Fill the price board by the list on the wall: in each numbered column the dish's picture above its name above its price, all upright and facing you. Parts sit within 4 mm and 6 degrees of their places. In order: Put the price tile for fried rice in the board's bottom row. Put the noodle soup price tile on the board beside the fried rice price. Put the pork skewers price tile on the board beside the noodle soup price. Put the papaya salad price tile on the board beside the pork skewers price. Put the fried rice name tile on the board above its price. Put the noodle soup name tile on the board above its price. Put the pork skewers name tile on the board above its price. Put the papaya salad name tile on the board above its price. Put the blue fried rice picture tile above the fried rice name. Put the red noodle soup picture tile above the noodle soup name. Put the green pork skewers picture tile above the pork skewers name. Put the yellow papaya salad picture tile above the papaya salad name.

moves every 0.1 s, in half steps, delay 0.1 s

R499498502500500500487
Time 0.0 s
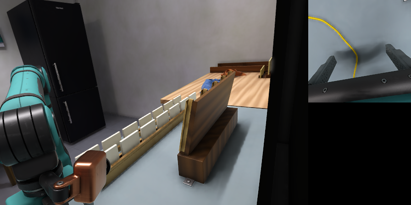C517 R443584318500600500566500575110

R498486509
R498466517
R497438538500498498500
R497412561499494494500
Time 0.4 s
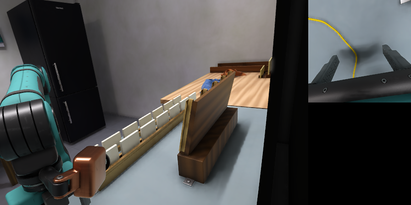C517 R443581319500600500566500575097

R495400586497490488500
R493400605496484483500
R493410619495482481500
R493422628493480479500
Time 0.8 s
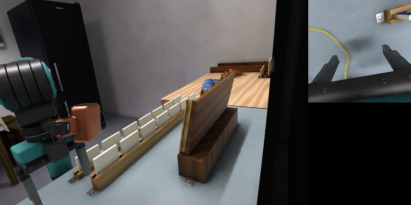C517 R442564334507600498561497579097

R494434633493480479500
R493442638492478477500
R492452642492478477500
R491458645492480477500
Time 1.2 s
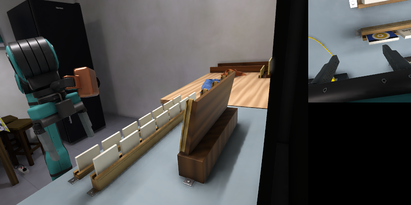C517 R441553357521598495549494587097

R491466645490480478500
R491472646490480478500
R491478646488480478500
R491482646488480478500
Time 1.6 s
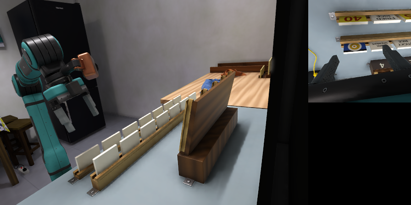C517 R440547383534594492537494593097

R490486641489482480500
R490492632489482482500
R491496622492486483500
R494500607495488487500
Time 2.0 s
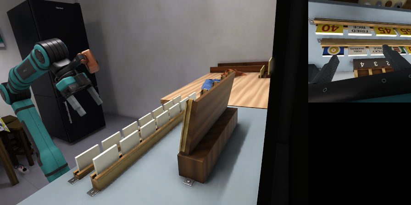C517 R438545407546588489526498596097

R495502594496492491500
R496502583496494493500
R495504580
R496504575
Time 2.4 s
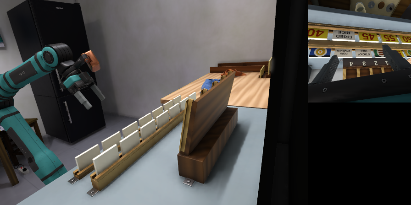C517 R437545424551585488522501598097

R498506556502498500500
hold
hold
R503500503
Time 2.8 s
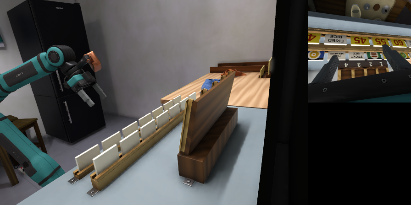C517 R436546433552585489521500598097

hold
hold
R516496504
R535494510
R568492516497504497500
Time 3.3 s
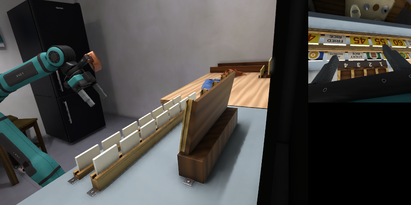C517 R437546433552585489521500598097

R596490521494510493500
R620488526493516487500
R631488529492522483500
R635490530489524480500
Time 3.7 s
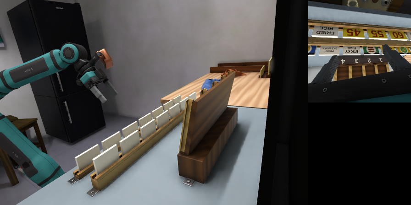C517 R451544436554583484526502597097

R635490530488524478500
R635492530488522476500
R633496529490522476500
R633500529490522476500
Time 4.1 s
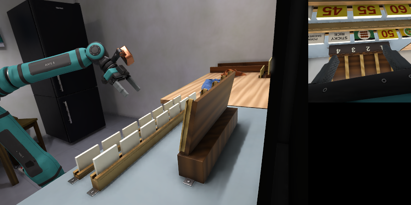C517 R476543441560574470540504591097

R631502529489522474500
R631510531489520474500
R629518532491518473500
R615532531493512479500
